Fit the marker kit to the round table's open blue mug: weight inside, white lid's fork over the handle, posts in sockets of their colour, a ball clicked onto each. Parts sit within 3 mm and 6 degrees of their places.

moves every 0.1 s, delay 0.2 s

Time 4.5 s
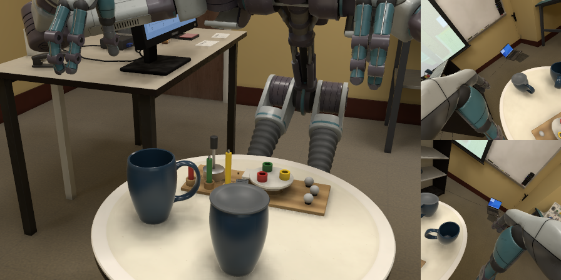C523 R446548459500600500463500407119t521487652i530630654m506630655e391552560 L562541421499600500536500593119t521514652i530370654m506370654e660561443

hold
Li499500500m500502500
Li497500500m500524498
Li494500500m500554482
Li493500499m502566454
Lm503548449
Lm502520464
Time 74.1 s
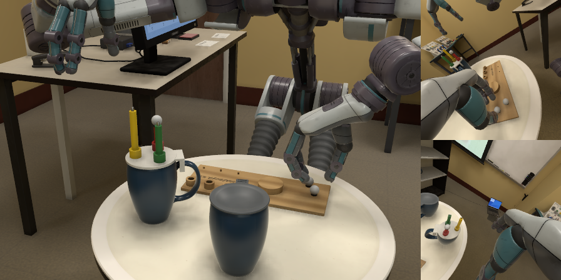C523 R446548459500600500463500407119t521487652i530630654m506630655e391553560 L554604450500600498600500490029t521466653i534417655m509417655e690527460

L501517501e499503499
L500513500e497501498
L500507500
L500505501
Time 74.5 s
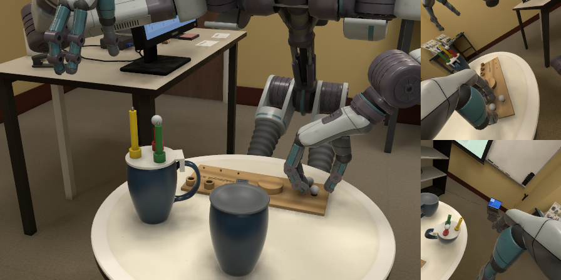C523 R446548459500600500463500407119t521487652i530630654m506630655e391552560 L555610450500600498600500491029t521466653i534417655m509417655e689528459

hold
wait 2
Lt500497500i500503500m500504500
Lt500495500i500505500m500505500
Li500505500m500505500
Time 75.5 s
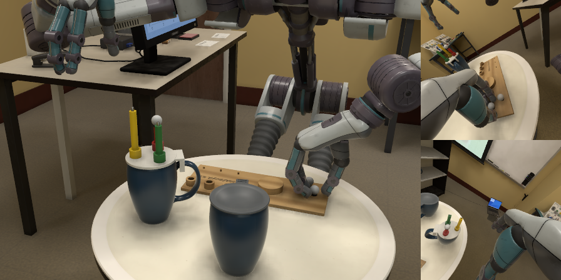C523 R446548459500600500463500407119t521487652i530630654m506630655e391553560 L555611450500600498600500491017t521461653i534424655m509424655e689529459

L500499500t500496500i500505500m500506500
L500496500t499500500i500501500m500501500
L499492499t500495498i499502499m500502498
L494485498500503500500t501490497i499503498m500504497
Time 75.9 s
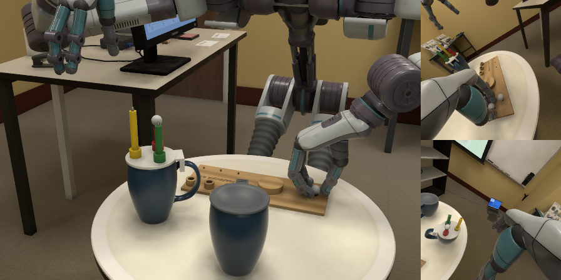C523 R446548459500600500463500407119t521487652i530630654m506630655e391553560 L555611450500600498600500491011t522460654i534429655m509429656e689528459

L486476495500507500500t501487496i499505498m499505497
L476469492500512500500
L468465489500515500500m499505498e468483473
L462465488500518500500i499506498m500505498
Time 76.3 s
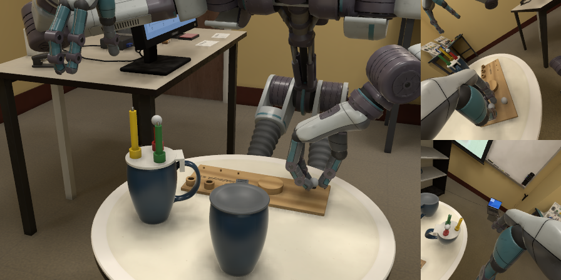C523 R447548459500600500463500407119t521487652i530630654m506630655e391553560 L551604449500600498599500485009t522458653i534429654m509429654e685526455

L460465487500519500500
L460467487500519500500
L460467487500519500500
L459469487500519500500e446489474
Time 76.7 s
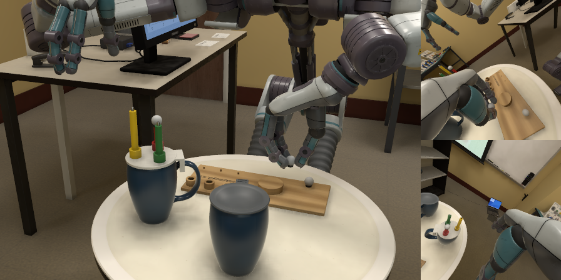C523 R446548459500600500463500407119t521487652i530630654m506630655e391553560 L536589444499600498592500461008t522458653i534429654m509430654e668520443

L458470487500519500500e444490476
L457470486500518500500e444490479
L458472486500518499500e443491482
L458471486500519500500e439492484
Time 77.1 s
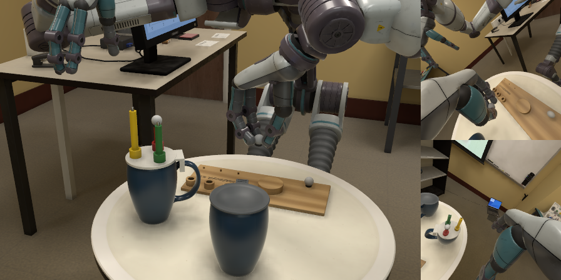C523 R446548459500600500463500407119t521487652i530630654m506630655e391553560 L519577438499600498578500438008t522458653i534429654m509430654e646517432

L458474487500519500500e438493487
L457475487500519499500e436495490
L456474486499518500500e435491494
L458479487499518500500e435493497
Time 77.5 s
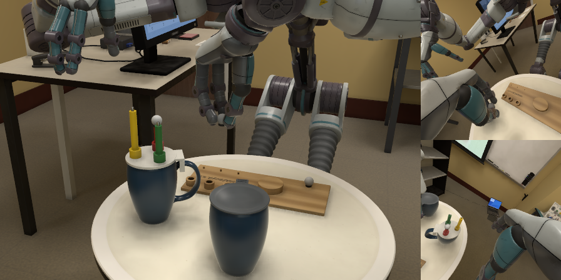C523 R446548459500600500463500407119t521487652i530630654m506630655e391553560 L503565433498600500559501419008t522458653i534429654m509430654e622514427

L460482487499516500500e440491501
L467490489499513499500
L475498492499509499500
L485506495499505500500
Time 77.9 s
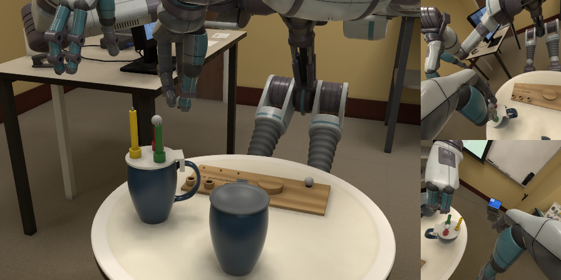C523 R446548459500600500463500407119t521487652i530630654m506630655e391552560 L486557427498600500538501407008t522458653i534429654m509430654e598511426

L494508497
L500508499499500500500
L501505500
L500503500
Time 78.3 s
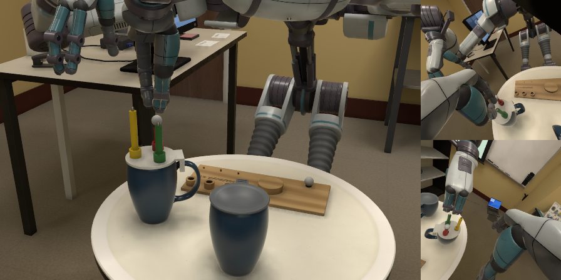C523 R446548459500600500463500407119t521487652i530630654m506630655e391552560 L480558425498600500531500405008t522458653i534429654m509430654e592513426

hold
hold
hold
L499501501499500499500
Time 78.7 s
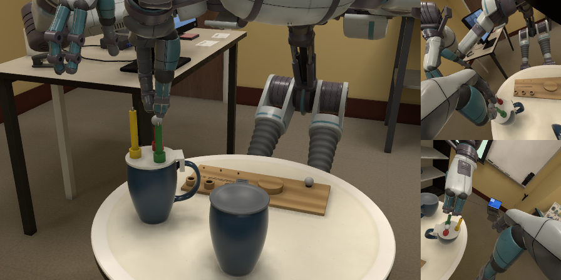C523 R446548459500600500463500407119t521487652i530630654m506630655e391552560 L480560425499600499532500405008t522458653i534429654m509430654e592513426

L498503503499500498500
L498506503
L499508502500500498500
L500509501
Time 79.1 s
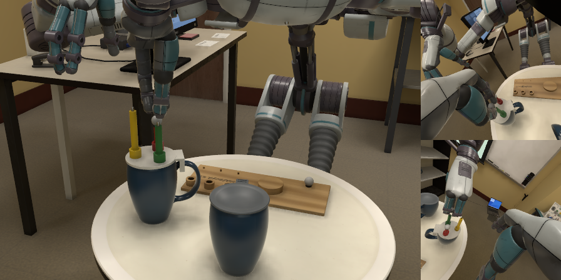C523 R446548459500600500463500407119t521487652i530630654m506630655e391552560 L480561426500600498532498405008t522458653i534429654m509430654e591513426

L500509501e499500500
L500509500
L500507500
L500505500
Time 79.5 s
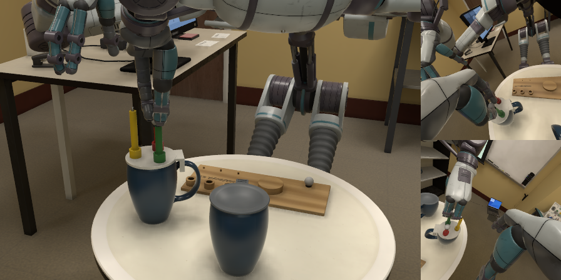C523 R446548459500600500463500407119t521487652i530630654m506630655e391553560 L480564426502600498532498405008t522458653i534429654m509430654e590514426

L500503500
L500503500
L500502500
L500500500
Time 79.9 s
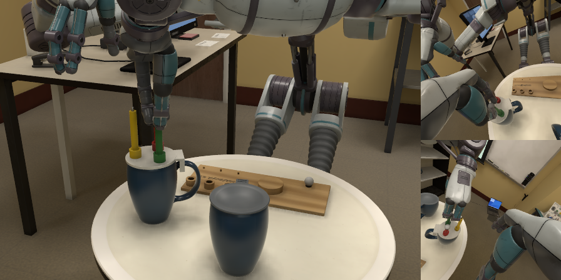C523 R446548459500600500463500407119t521487652i530630654m506630655e391552560 L480565426501600498532498405008t522458653i534429654m509430654e590515426

L500497500
L500495500
L500494500
hold
hold
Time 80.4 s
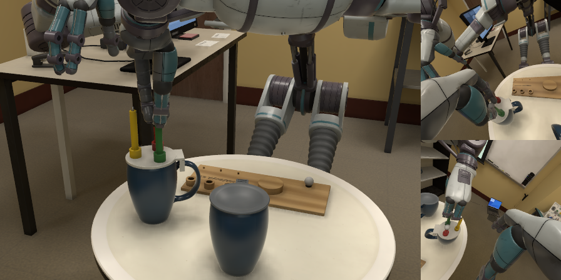C523 R446548459500600500463500407119t521487652i530630654m506630655e391553560 L480564426502600498532498405008t522458653i534429654m509429654e590514426

hold
L499502500
L499504501
L500505501
L500504501
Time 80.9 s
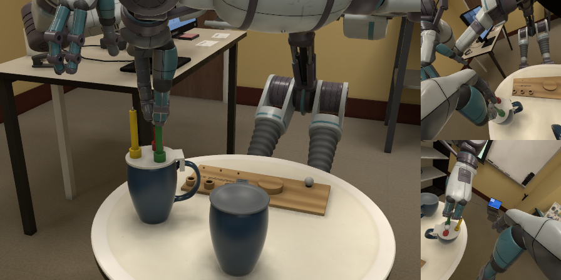C523 R446548459500600500463500407119t521487652i530630654m506630655e391552560 L480564426502600498532498405008t522458653i534429654m509429654e590514426

hold
L500501500
hold
hold
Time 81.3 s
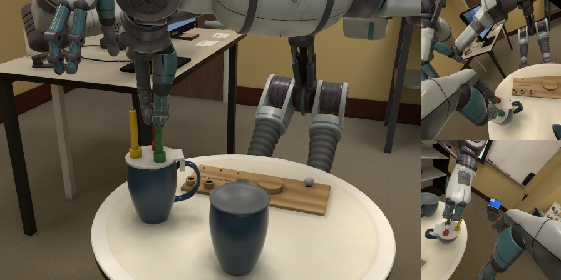C523 R446548459500600500463500407119t521487652i530630654m506630655e391553560 L480565427502600498532498405008t522458653i534429654m509429654e590515426

Lt500495498i499503499m500502499
Lt500501500i500501500m500501500
Li500499500m500499500
hold
Lt500501500i500498500m500498500
Lm500498500
